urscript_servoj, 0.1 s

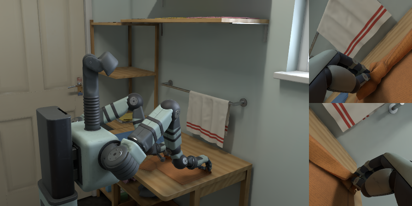R joints 126 -8 17 111 34 54 24, 600 -127 28, 57 -3 -82, 82 0 57, 0, tips 16 41 101, 18 52 106, 3 46 105, -10 41 102. L joints 122 -18 37 115 82 38 64, 537 90 36, 55 15 -82, -80 -20 -57, 0, tips 17 -41 102, 20 -50 107, 7 -44 104, -10 -40 102. Torso joints 565. Base. Camera -419 -1104 726, 56 79 -25, 82 -58 1
servoj([2.2059, -0.1358, 0.2932, 1.9456, 0.5924, 0.9388, 0.4164]) # right
rq_move(255) # right
set_thumb([0.016, 0.041, 0.101]) # right
set_index([0.018, 0.052, 0.106]) # right
set_middle([0.003, 0.046, 0.105]) # right
set_ring([-0.010, 0.041, 0.102]) # right
servoj([2.1280, -0.3116, 0.6370, 2.0020, 1.4348, 0.6587, 1.1181]) # left
rq_move(255) # left
set_thumb([0.017, -0.041, 0.102]) # left
set_index([0.020, -0.050, 0.107]) # left
set_middle([0.007, -0.044, 0.104]) # left
set_ring([-0.010, -0.040, 0.102]) # left
set_torso([0.565])
set_base([0.000, 0.000, 0.0000])

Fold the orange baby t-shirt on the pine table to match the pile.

servoj([2.2074, -0.1358, 0.2872, 1.9397, 0.5796, 0.9336, 0.4074]) # right
set_thumb([0.019, 0.068, 0.082]) # right
set_index([0.016, 0.025, 0.093]) # right
set_middle([0.004, 0.034, 0.099]) # right
servoj([2.1729, -0.2974, 0.6301, 2.0079, 1.3649, 0.6581, 1.0517]) # left
set_thumb([0.019, -0.069, 0.081]) # left
set_index([0.016, -0.022, 0.092]) # left
set_middle([0.004, -0.034, 0.099]) # left
